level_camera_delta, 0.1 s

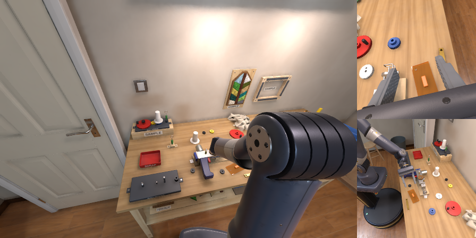R 340 535 403, 75 61 28, 35 0 -94, 62. Base. Camera 1501, 0 59 81, 100 0 0

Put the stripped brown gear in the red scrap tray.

R456499529500494500500 B500500500
